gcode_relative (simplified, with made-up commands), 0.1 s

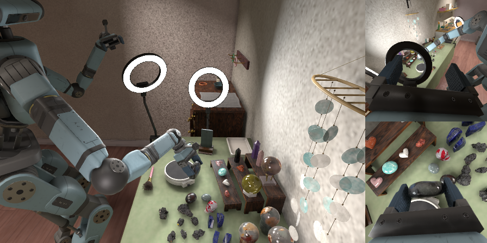R 528 -585 132, 20 -62 -76, -95 -31 0, 71. L 534 85 602, -18 -98 -7, -95 19 -26, 94. Camera -12 -1120 785, 58 66 -48, 75 -66 -1

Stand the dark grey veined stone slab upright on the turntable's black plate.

T1 G91 G1 X1.6 Y23.6 Z-0.9 A0.0 B0.0 C0.0 S60.5
T2 G91 G1 X0.0 Y-0.1 Z0.0
